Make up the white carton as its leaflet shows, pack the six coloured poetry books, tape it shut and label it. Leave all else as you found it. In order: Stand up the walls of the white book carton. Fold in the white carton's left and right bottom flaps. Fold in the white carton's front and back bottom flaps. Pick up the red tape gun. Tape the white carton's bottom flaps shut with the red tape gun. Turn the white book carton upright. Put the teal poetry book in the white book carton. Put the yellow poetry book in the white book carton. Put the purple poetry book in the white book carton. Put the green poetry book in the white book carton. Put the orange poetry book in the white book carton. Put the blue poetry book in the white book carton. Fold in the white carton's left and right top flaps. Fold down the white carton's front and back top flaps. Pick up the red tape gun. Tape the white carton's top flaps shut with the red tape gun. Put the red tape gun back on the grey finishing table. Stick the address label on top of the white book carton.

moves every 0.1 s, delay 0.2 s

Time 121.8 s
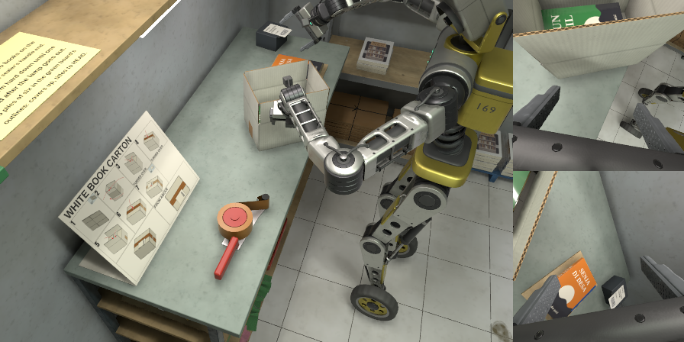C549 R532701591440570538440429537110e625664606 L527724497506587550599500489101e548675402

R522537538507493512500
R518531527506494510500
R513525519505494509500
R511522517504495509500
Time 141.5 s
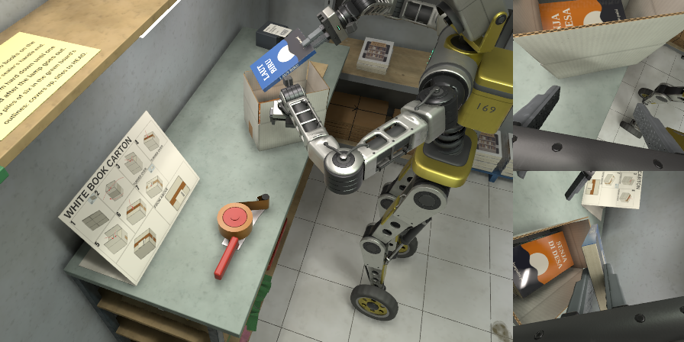C549 R538683540421556475446417483016e625680604 L527724497506587549599500489101e548675402

R485545496503500490500
R487536495503500492500
R490525497503500494500
R492519497502500495500
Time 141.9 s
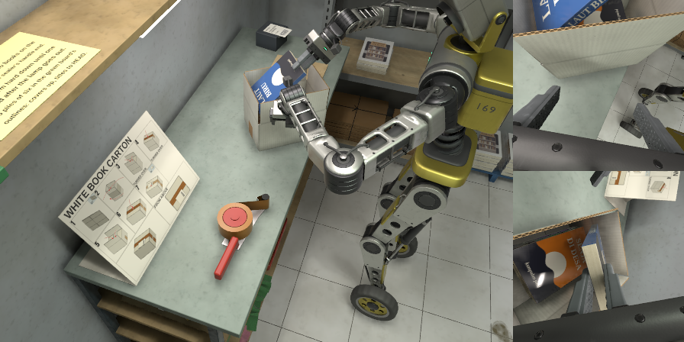C549 R531706539431569478434428479016e620686598 L527724497506587549599500489101e548675402

R492517497502500495540
R494516498502500495540
R496515499502500496540
R497516499503500492540
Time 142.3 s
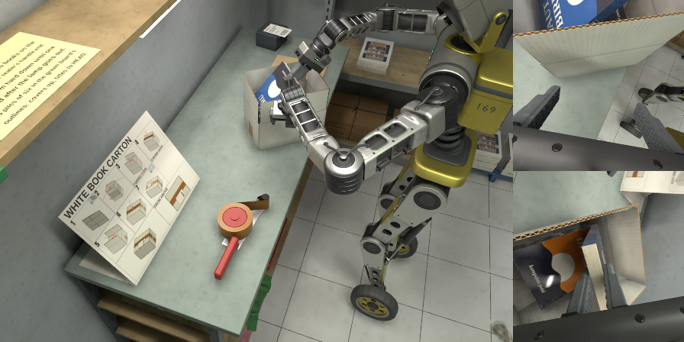C549 R527715537438576480428435477045e615687594 L527724497506587549599500489101e548675402

R496517499504500487540
R503523501505500485525
R511532503505500483500
R513536504505500483500
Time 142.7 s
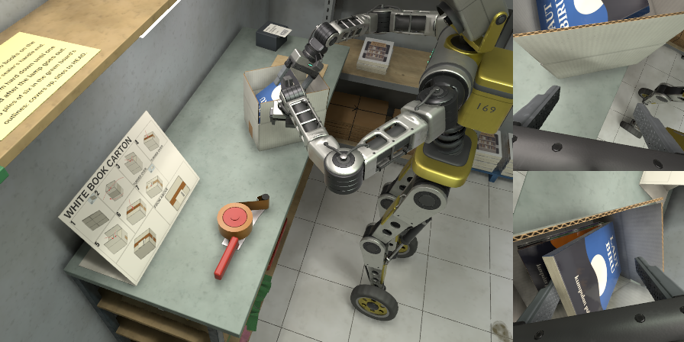C549 R527723537452587485418450474110e610686590 L527724497506587549599500489101e548675402

R510536504505500484500
R507532502505500487500
R505526501504500490500
R504519501502500494500
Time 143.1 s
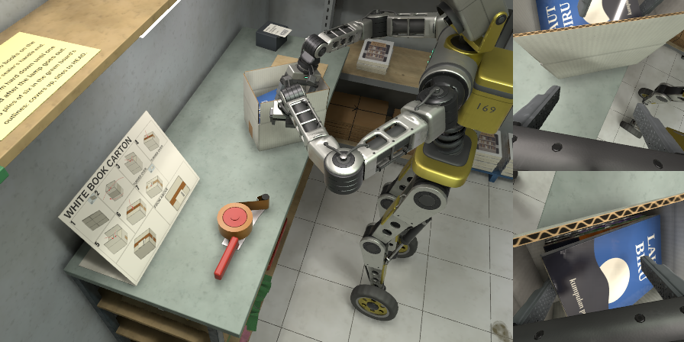C549 R531737539473596491409471471110e607688585 L527724497506587549599500489101e548675402

R503511501501501497500
R505504501501500498500
R506499502501500498500
R504499502
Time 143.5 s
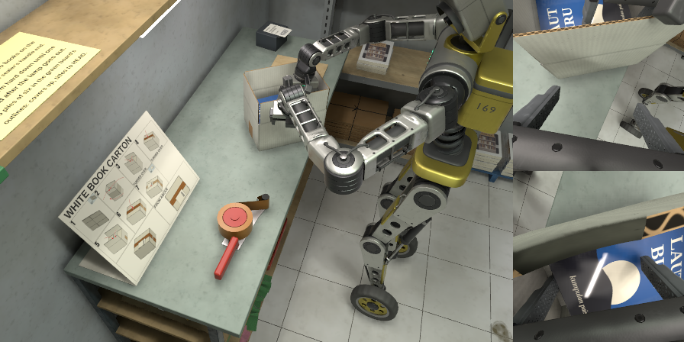C549 R533744539481598494407480471110e605690581 L527724497506587549599500489101e548675402

hold
R501500500
hold
R500496500
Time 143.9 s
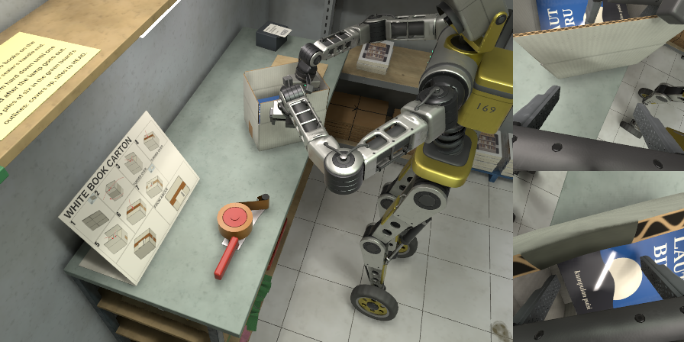C549 R535744540482598495406481471110e605690582 L527724497506587549599500489101e548675402

R497478500
R495458499
R496449498499500502500
R497448499498500504500e497475507
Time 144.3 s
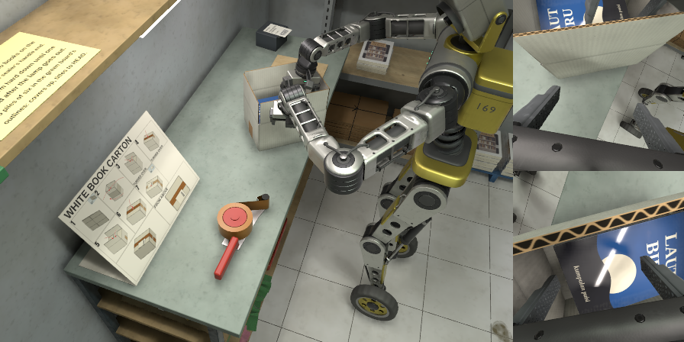C549 R534734540482598495406481471110e604685582 L527724497506587549599500489101e548675402

R498448500498500505500
R499448500499500505500
R499449499499500505500
R498453499498500505500
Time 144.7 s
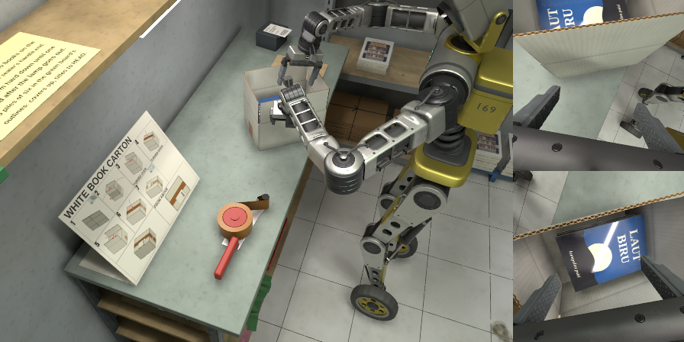C549 R533711539475597492408474471110e603675585 L527724497506587549599500489101e548675402

R499471500
hold
hold
hold
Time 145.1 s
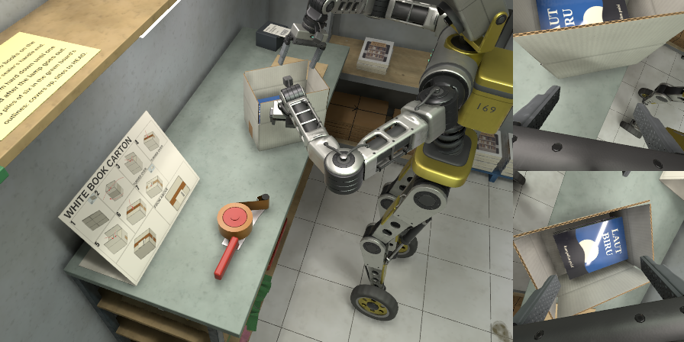C549 R532698539471595491409469472110e602669586 L527724497506587549599500489101e548675402

R500500500
hold
Re501494502
Re502486504
R500500500e504480505 Le500500500
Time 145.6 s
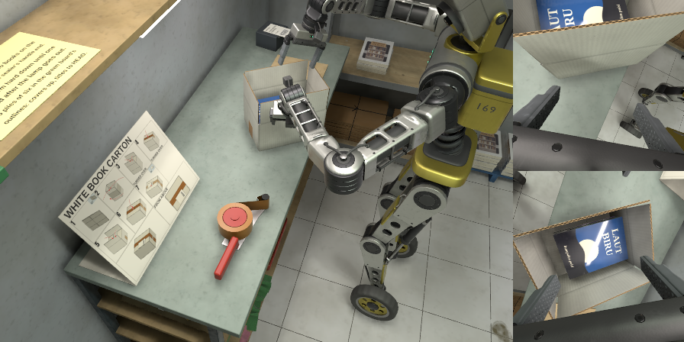C549 R532698539471595491409469472110e603668586 L527724497506587549599500489101e548675402

Re503478504
Re503480503
hold
hold
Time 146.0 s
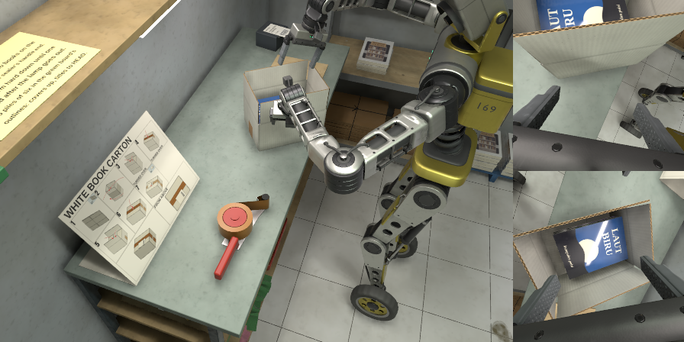C549 R532698539471595491409469472110e604659588 L527724497506587550599500489101e548674402

hold
hold
B505500505
B516500518
B527501530
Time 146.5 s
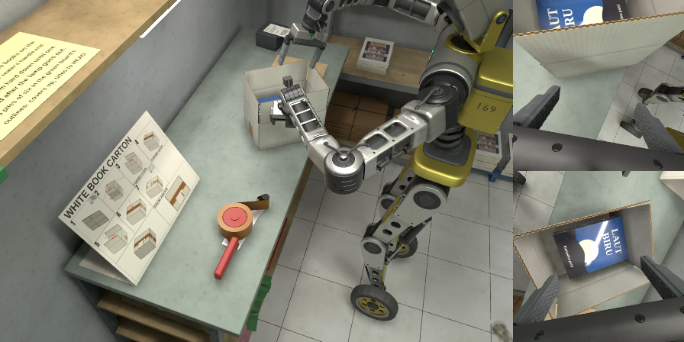C549 R532698539471595491409469472110e603659588 L527724497506587550599500489101e548674402

R497502500 B529501532
B520500522
R502499500
hold
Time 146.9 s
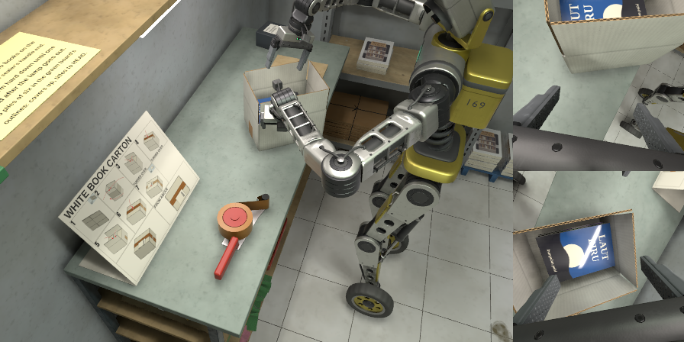C549 R518698534472595488412470464110e585659589 L516724492502587550600500497101e546674399

hold
hold
hold
hold
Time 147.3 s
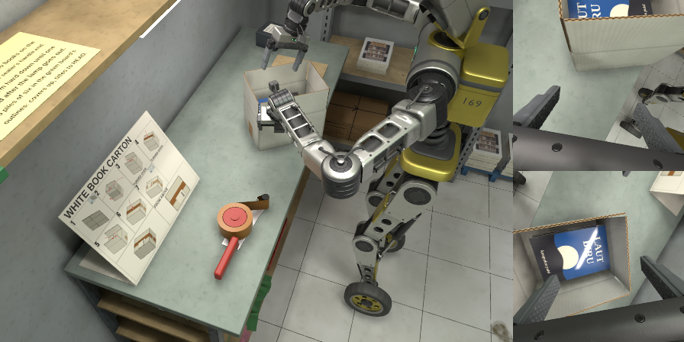C549 R518698534472595488412469464110e585659589 L517724492501587550600500497101e546674399

hold
R513502513497504498500 L499475503496499498500
R526505526494508496500 L497451508493498496504
R531505532493509496500 L494449522491498496500
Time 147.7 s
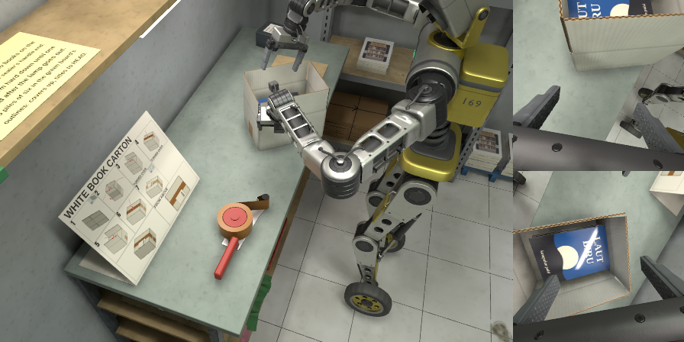C549 R518698534472595488412469464110e585659589 L517724492501587550600500497101e546674399

R530505531493509496500 L489461535490498495505
R529505530493509496500 L484480546490498495500
R530506530493509495500 L483495554491498495500e476487570
R530505530492509495500e537506525 L483502556492498496500
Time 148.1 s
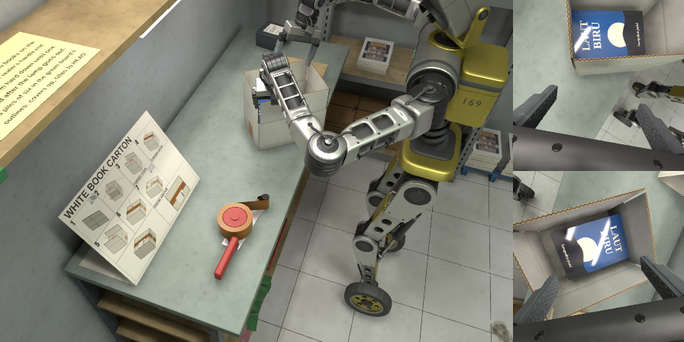C549 R532700548475595481406472481110e601664606 L513703503507593537600492502108e533667421

R528504528493509496500e536504521 L483503552493498497500
R517503516496505497500e522500512 L489502532495499499500
R505502505e506501503 L496501510
Re500502500 L498501499
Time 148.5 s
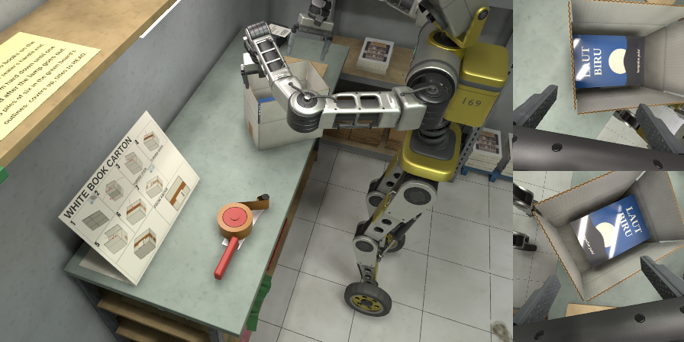C549 R544702560478594474403476497110e615666615 L506704526512596525599486505108e529663448

hold
hold
hold
R500500499
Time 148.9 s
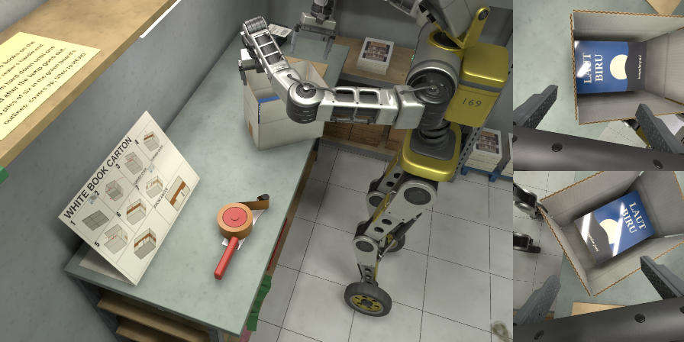C549 R545702560478594474403477497110e615667614 L505704527511596525599487506108e529662448

R500508499 L500508500
R501523500501501501500 L500523500501500499500
R501534500 L499534500
R500535500 L499535500
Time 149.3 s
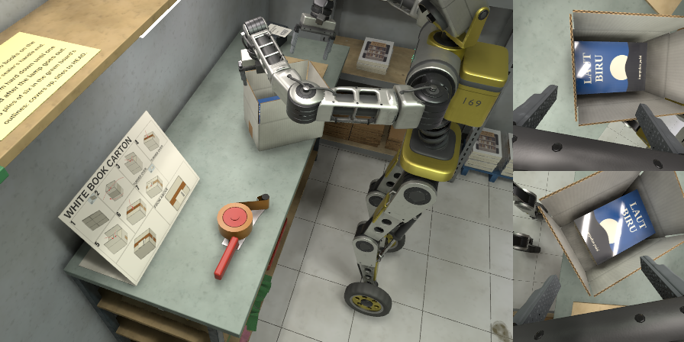C549 R545704560478594474403477496110e615667614 L505705527511596525599487506108e529663448

R495527508500502497500 L505526493500502501500
R486514520500506493500 L513513480500506503500
R480504519500506493500 L519503479500507503500
R477500505500503496500 L522499493
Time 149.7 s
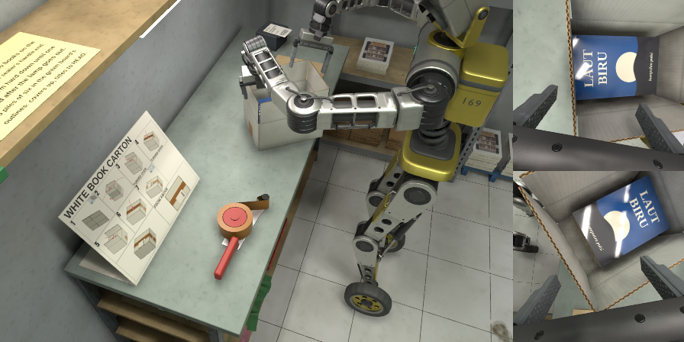C549 R543718563480595475402479500110e615673614 L507719524512596525599487503108e529671442

R476500493501498500500e478495488 L523503509500497501483
R477502484500491505500 L521511520500490501500
R479506478500487505500 L515520523499486502463
R480512474500485502500 L507525522499484503500e500506519
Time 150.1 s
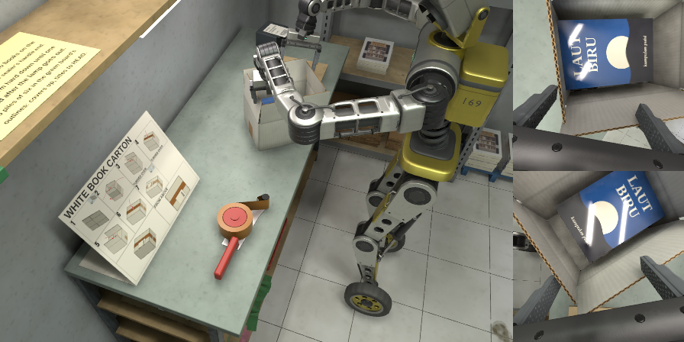C549 R534719564484596476401484499110e606672609 L516721523508596525600491503091e529673440

R482520476500486497500 L502527518500486503489
R484526481501488493500 L498528511500489505500
R487529486502492492500 L497525506499493504500
R491529491502496492500 L497521502499497502500
